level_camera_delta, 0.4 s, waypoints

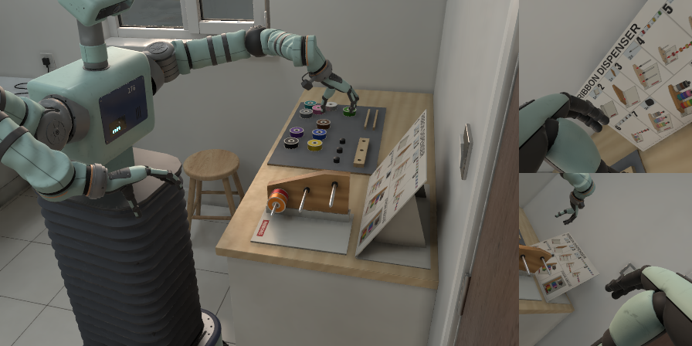R -230 535 826, 47 87 18, 81 -50 30, 81, tips 13 -10 103, 18 89 104, 3 90 105. L 192 552 1274, -2 97 22, -100 -2 -1, 65, tips 12 0 105, 18 -78 105, 4 -78 105. Base. Camera 875, -2 51 86, 100 5 0

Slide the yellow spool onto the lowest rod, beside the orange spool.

R501499502500500500500t500500500i500500500m500500500 L500500502500500500499t500500500i500501500m500500500 B501489519
